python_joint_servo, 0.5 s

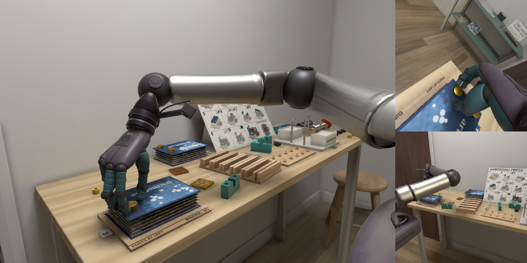R joints 31 79 91 87 -49 69 -57, 502 217 68, 0 0 -100, -30 96 1, 31, tips 15 24 124, 24 70 126, 6 69 125, -10 40 66, -21 39 60. Torso joints 585. Base. Camera 83 433 298, 71 -67 -21, -69 -72 -3
arm.servo_j([0.548, 1.376, 1.583, 1.524, -0.847, 1.197, -0.989])
arm.gripper.move(0.031)
arm.move_thumb(0.015, 0.024, 0.124)
arm.move_index(0.024, 0.070, 0.126)
arm.move_middle(0.006, 0.069, 0.125)
arm.move_ring(-0.010, 0.040, 0.066)
arm.move_little(-0.021, 0.039, 0.060)
torso.move(0.585)
base.move(0.000, 0.000, 0.000)

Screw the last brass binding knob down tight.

arm.servo_j([0.548, 1.373, 1.579, 1.530, -0.847, 1.193, -0.985])
arm.gripper.move(0.020)
arm.move_thumb(0.015, 0.029, 0.124)
arm.move_index(0.024, 0.062, 0.125)
arm.move_middle(0.006, 0.064, 0.125)
arm.move_little(-0.021, 0.039, 0.059)
